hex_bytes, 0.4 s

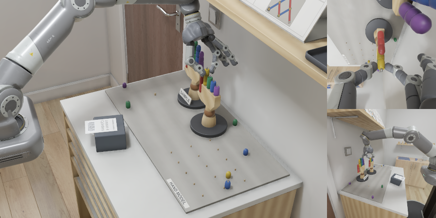R 157 882 1458, 28 86 -42, 89 -7 45, 15, tips 0 -21 174, 30 96 176, 0 17 178, -30 98 175. Base. Camera 1127, 0 59 81, 100 0 0

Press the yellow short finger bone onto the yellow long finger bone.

6936FE7387588146D896C8006AB81380090676780095780880090576C800800800
